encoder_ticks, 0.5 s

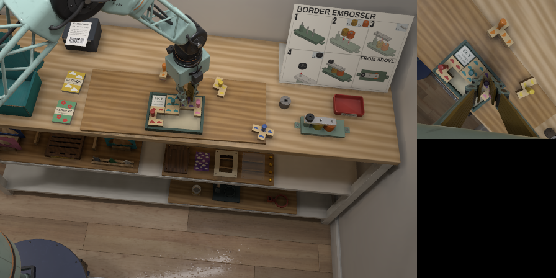R joints 58 57 90 0 32 -87, 495 -732 68, 0 -1 -100, 49 -87 1, 19. Torso joints 284. Base. Camera -320 -619 1375, 44 -11 -89, -14 -99 5
2703,2699,3070,2046,2417,1058,19,284,0,0,2048

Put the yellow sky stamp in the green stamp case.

2703,2690,3071,2046,2425,1058,27,284,0,0,2048
